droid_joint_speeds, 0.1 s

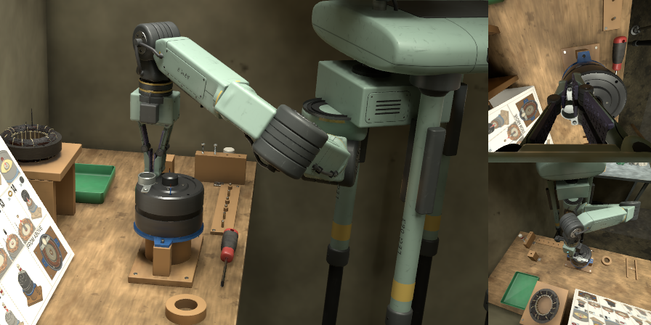R joints -56 110 63 119 59 102 50, 576 -62 182, 0 1 -100, -85 52 0, 8. Torso joints 598. Base. Camera 953 1373 768, -34 -87 -36, -94 34 6

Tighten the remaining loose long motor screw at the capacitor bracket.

[-0.05, 0.08, 0.02, -0.01, -0.06, -0.05, 1.44, 0.95, -0.006, 0.000, 0.000, 0.00]
